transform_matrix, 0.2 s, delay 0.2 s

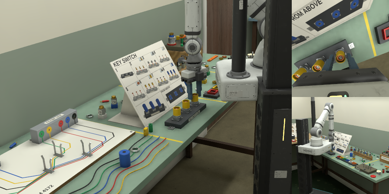R 91 314 68, 0 -1 -100, 68 -74 1, 42. Base. Camera -1545 358 683, 93 10 -35, 8 -99 -6
matrix: 0.735 0.678 -0.002 0.091 0.678 -0.735 -0.009 0.314 -0.007 0.006 -1.000 0.068; gripper: 0.042
base: 0.000 0.000 0.000

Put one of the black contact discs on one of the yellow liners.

matrix: 0.690 0.724 -0.001 0.121 0.724 -0.690 -0.008 0.304 -0.006 0.005 -1.000 0.109; gripper: 0.015
